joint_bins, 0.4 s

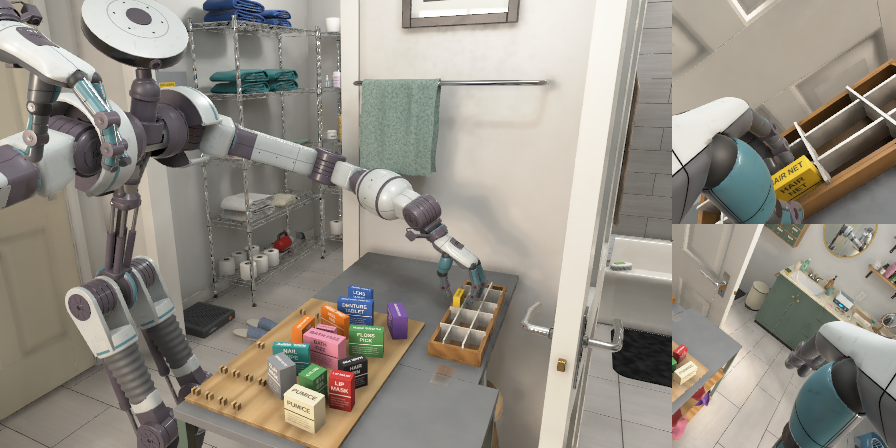R joints 3 77 65 119 90 -107 19, 405 -563 1390, 0 0 -100, 100 0 0, 119, tips 21 -14 152, 30 130 154, 6 130 155. L joints 80 42 -77 80 48 -50 38, 869 228 889, 4 1 -100, -99 16 -4, 43, tips 22 -26 153, 34 -90 154, 9 -90 155. Torso joints 525. Base. Camera 952 -1081 1490, -31 90 -29, 95 32 -1

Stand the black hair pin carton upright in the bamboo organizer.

128 128 128 128 128 128 128 255 128 128 128 128 128 128 128 128 128 135 130 132 143 134 113 128 94 128 128 128 128 128 128 128 128 128 128 128 128 128
